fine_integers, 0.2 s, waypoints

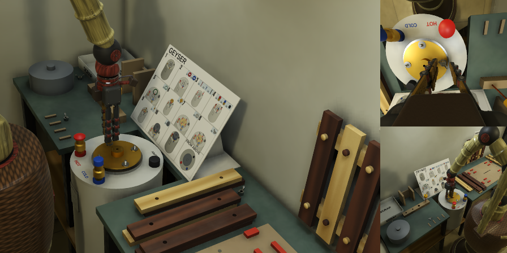R 413 126 86, 0 -1 -100, -7 100 -1, 34. Base. Camera 5 -1181 986, 40 75 -54, 90 -43 7
41273,12606,8584,1160,-31353,139,3389,0,0,0

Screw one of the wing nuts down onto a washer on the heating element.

41372,12572,7510,1263,-31354,139,1793,10,-2,0
